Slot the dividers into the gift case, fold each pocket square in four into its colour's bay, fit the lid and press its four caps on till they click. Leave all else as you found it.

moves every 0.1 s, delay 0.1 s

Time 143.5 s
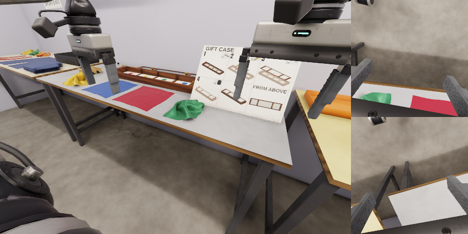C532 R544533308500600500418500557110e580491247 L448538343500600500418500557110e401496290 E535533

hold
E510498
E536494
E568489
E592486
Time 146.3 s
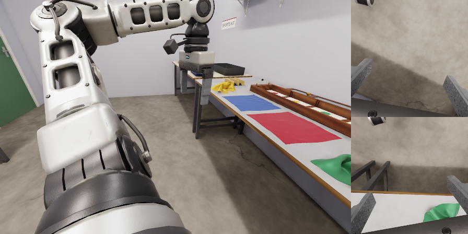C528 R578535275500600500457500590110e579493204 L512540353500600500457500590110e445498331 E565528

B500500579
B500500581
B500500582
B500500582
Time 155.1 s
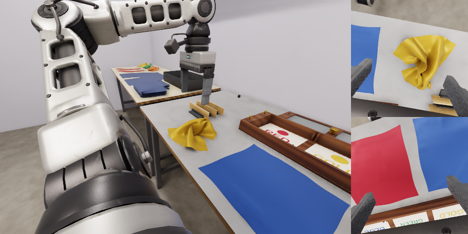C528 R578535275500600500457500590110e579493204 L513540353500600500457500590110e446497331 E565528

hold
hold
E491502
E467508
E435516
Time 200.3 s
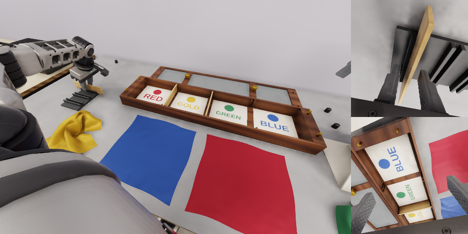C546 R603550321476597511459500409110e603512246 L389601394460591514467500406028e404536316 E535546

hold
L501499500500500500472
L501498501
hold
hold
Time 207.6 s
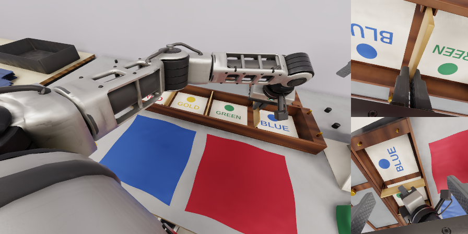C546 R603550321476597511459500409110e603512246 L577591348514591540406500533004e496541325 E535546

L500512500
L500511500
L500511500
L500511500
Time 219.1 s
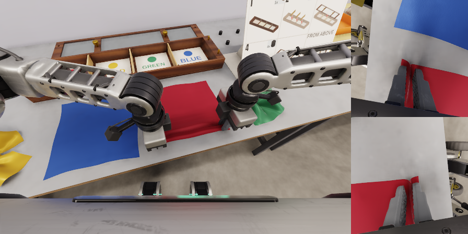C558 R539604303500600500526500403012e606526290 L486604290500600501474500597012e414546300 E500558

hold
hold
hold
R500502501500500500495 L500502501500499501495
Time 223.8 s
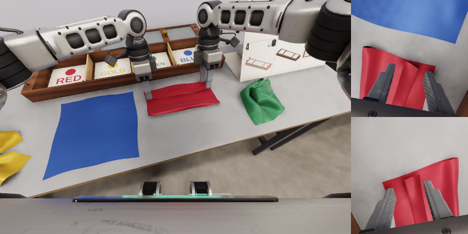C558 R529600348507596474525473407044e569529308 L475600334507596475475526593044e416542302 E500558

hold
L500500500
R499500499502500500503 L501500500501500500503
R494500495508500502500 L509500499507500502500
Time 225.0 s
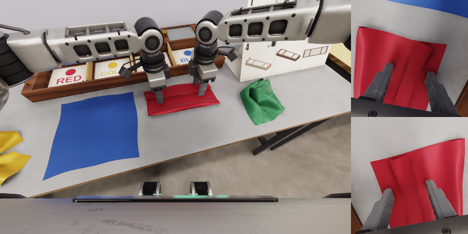C558 R522602343500600500526500403050e579526305 L484602334500600500474500597050e419541303 E500558

R497501510500499500496 L497501510500500500496
R497498509 L497498510
R498496507500500500496 L498496507500500500493
R499495506 L499495505
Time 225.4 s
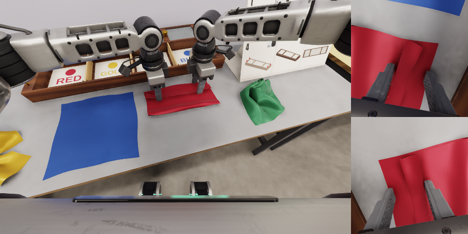C558 R521602346500600500526500404042e577526306 L483602338500600500474500597042e419541303 E500558

R499495506500500500496 L499495506500500500496
R498495506 L499496507
R498496507500500500496 L498496507500500500496
R498499508 L498498508
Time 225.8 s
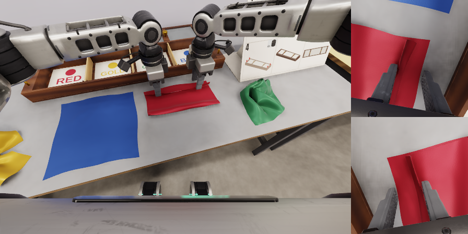C558 R520600349500600500526500404034e575526307 L482600340500600500474500597034e420540304 E500558

R498501509 L497500509
R497502510 L497502510
R497500510 L497501511
R498492509 L498492509
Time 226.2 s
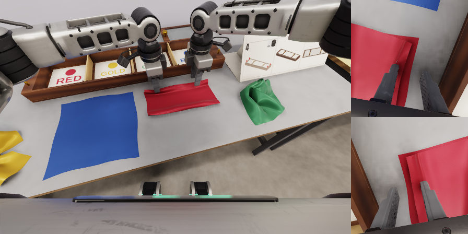C558 R519600353500600499526499404034e571527308 L481600345500600500474500597034e421540304 E500558

R499482505e497488500 L499481504
R501469496501500500500 L501468496e498482502
R503462489 L503462489e496478501
R502473491 L502474491
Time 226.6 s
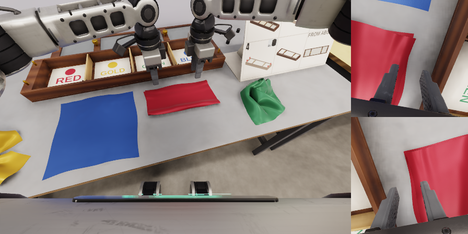C558 R519587353500600500526500404034e573519307 L481587344500600500474500597034e420533305 E500558

hold
hold
hold
R511498492499500502500 L503499498500493500505
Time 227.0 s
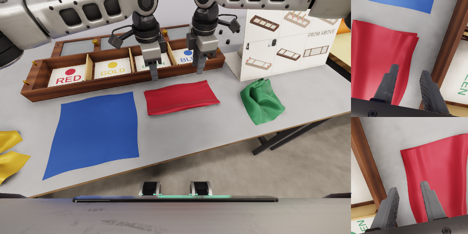C558 R519585352500600500526500404034e574518306 L481585343500600500474500597034e420532304 E500558

R521496483499500503500 L505499498500487500511
R526494480499500504500 L506499497500485500500
R525494481499500504500 L505500497500485500505
R524494481499500504500 L506501497500485500500
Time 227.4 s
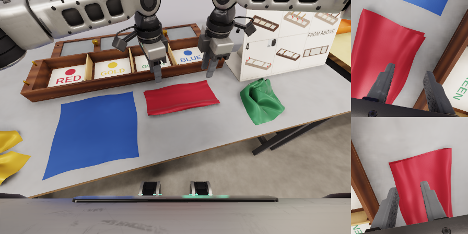C558 R529583344495600499526500403034e589517301 L483585342500600500454500589050e421532305 E500558

R525495481499500503500 L507501497500485500500
R525495480498500503500 L507502497500484500500
R525495480498500504500 L508503497500483500500
R525495481499500504500e527497477 L509504497500483500500
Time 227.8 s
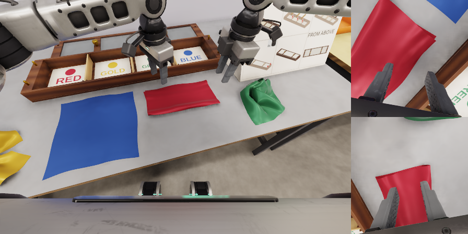C558 R540581335489599497526500403034e602518292 L487586340500600500433500575050e423533305 E500558

R524495481499500503500e525499477 L510504497500482500500
R524494480498500503500e524503476 L509505496500482500500
R523495482498500503500e522504476 L510506496500483500500
R514497489499500502500e513500484 L510506495500483500500
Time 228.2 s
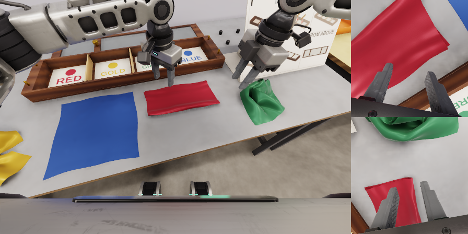C558 R551579327484599496526500403034e613519281 L491588339500600500416500554050e426535306 E500558

Re504500495 L510506496500482500500
R500500500 L509506496500483500500
L510506496500483500500
L510506496500482500500
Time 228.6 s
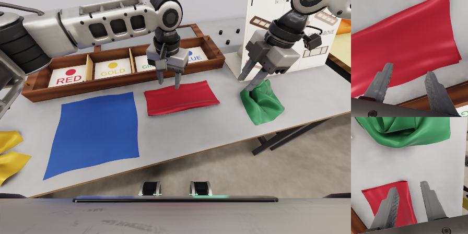C558 R552579326483598495526500403034e614519280 L495591337500600500405500530050e430537307 E500558

L510505496500482500500
L510505496500483500500
L510506496500483500500e507501501
L510506496500482500500
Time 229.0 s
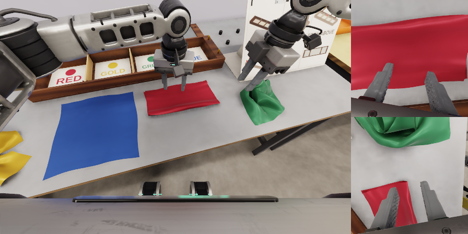C558 R552579326483598495526500403034e614519280 L500593335500600500400500503050e433538307 E500558

L509506497500482500500
L508506497500483499500
L507507497500484499500
L506509497500490500500
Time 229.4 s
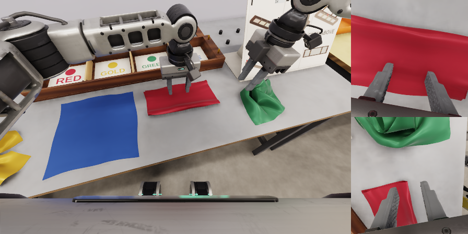C558 R552578326483598495526500403034e614519280 L503596334500600500403500476050e436540307 E500558

L504510498
L502511499
L500511500
L500509500
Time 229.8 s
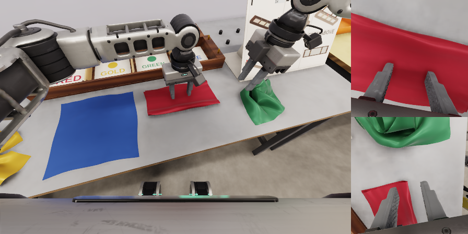C558 R552578326483598495526500403034e614519280 L504601333500600500404500474050e437543307 E500558

L500506500
L500505500
L500505500
hold
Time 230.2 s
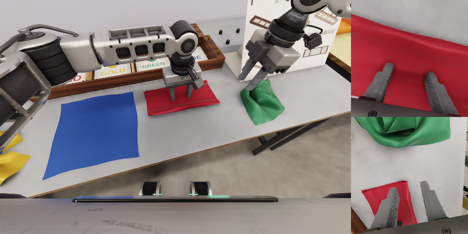C558 R552578326483598495526500403034e614519280 L505603333500600500403500474050e437544307 E500558

hold
hold
hold
L500502500500500500493
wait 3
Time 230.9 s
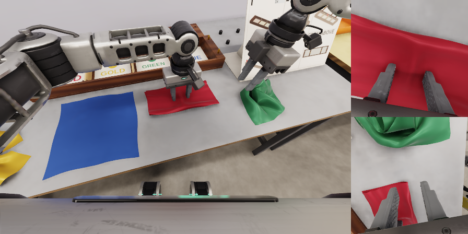C558 R552578326483598495526500403034e614519280 L505603333500600500403500474043e437544307 E500558

L500502500500500500494
hold
hold
hold
L500502500500500500493
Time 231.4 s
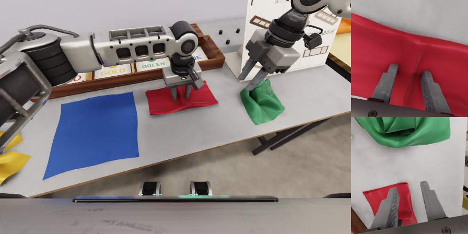C558 R552578326483598495526500403034e614519280 L505603333500600500404500474037e438544307 E500558

hold
hold
hold
L499502499500500500494
hold
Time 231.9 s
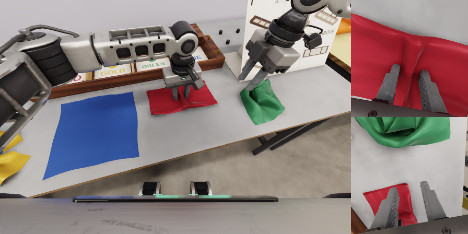C558 R552578326483598495526500403034e614519280 L505603333500600500404500474025e437544307 E500558

hold
hold
L500502500499500500493
hold
hold
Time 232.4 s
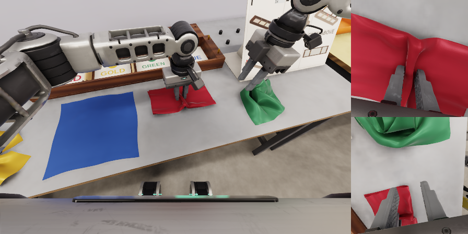C558 R552578326483598495526500403034e614519280 L505603333500600500404500474018e437544307 E500558

hold
L500502500500500500494
hold
hold
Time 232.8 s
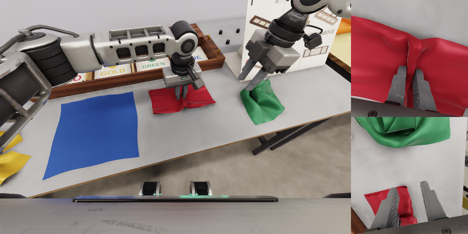C558 R552578326483598495526500403034e614519280 L505603333500600500404500474012e437544307 E500558

hold
L500502499500500500496
hold
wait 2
L500502500500500500495
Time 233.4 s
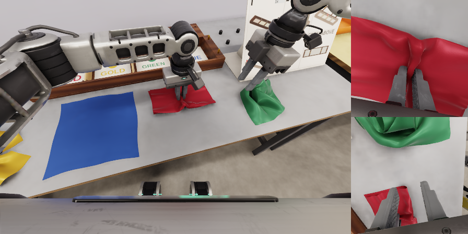C558 R552578326483598495526500403034e614519280 L505603333500600500404500474010e437544307 E500558

hold
L500502500500500500495
L500502499500500500495
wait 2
L500498500
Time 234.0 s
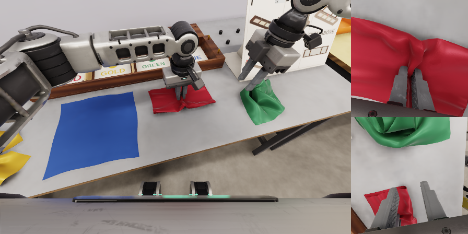C558 R552578326483598495526500403034e614519280 L505603333500600501404501473009e437544307 E500558

L500493500
L500490500
L499489500
L500489500
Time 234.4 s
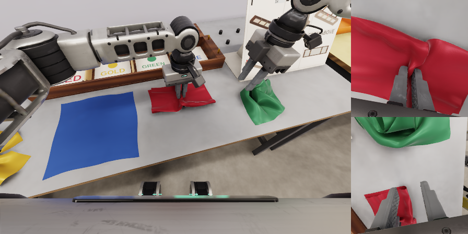C558 R552578326483598495526500403034e614519280 L504599333500600500404501474008e437542307 E500558

L500488500
L500482500e500488502
L500476500e499485502
L500473500e500485502
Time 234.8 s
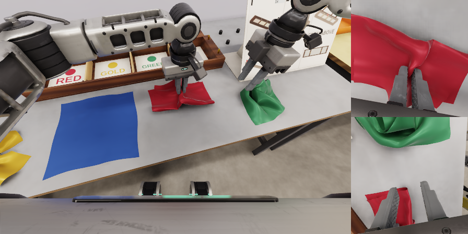C558 R552578326483598495526500403034e614519280 L505591333501600501404501473008e437538308 E500558

L500474500
L500473500
L500473500
L499474500
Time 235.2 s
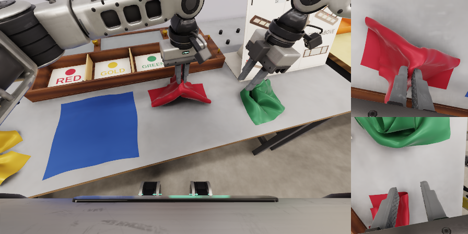C558 R552578326483598495526500403034e614519280 L504579333500600500404501474008e437532308 E500558

L497475500
L494477501
L489480502500501501500
L481483503500507501500
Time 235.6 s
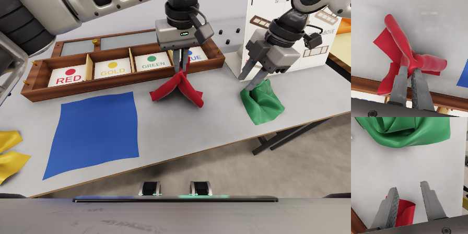C558 R552578326483598495526500403034e614519280 L502569334500600501403500474008e435527308 E500558

L475487504501513502500
L469491505502515502500
L465493505502515502500e471494493
L463494506502516502500
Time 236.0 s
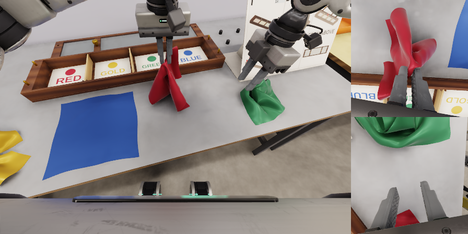C558 R552578326483598495526500403034e614519280 L488564336498600503400498495008e425525306 E500558

L462495506502516503500
L461495506502515503500
L461495506502515502500
L461495506502515502500
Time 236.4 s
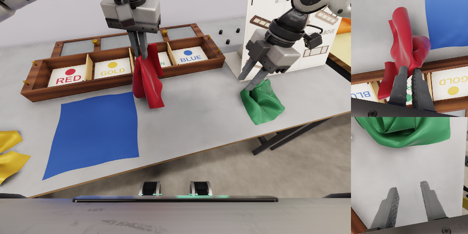C558 R552578326483598495526500403034e614519280 L471562338496600508402495519009e412524301 E500558

L462496506502516502500
L462495506502516502500
L461495506502515503500e474496482
L462495506502515503500
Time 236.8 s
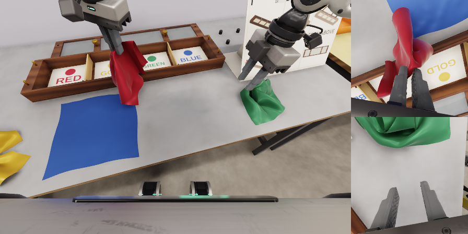C558 R552578326483598495526500403034e614519280 L454560341495599512409491541009e400524294 E500558

L463496507502516502500
L463496508502516502500
L463497508502515503500
L465498509503513503500
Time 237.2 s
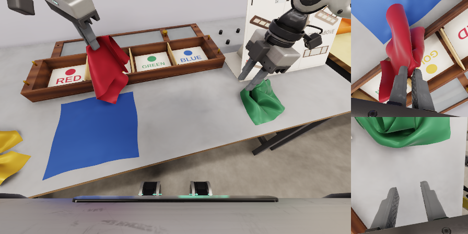C558 R552578326483598495526500403034e614519280 L438558344495599516422486561009e391524286 E500558

L467498511504511504500
L468499512504511505500
L468499513504511505500
L469500513504511505500
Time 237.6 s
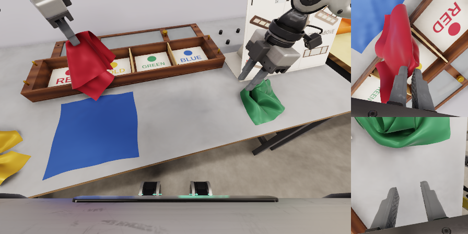C558 R552578326483598495526500403034e614519280 L423558349492597523435478573009e386525281 E500558

L469500513504511505500
L469500514504510505500
L470500514504510504500e493498490
L470500513504511504500
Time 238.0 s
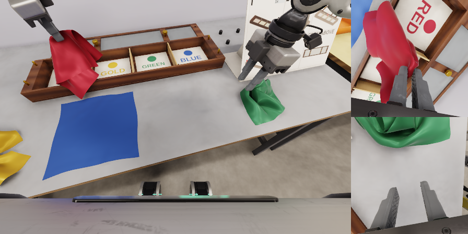C558 R552578326483598495526500403034e614519280 L410558355490595530449470581009e383525277 E500558

L470499513504511505500
L469500514504511505500
L470500514504511505500
L470500513504511505500
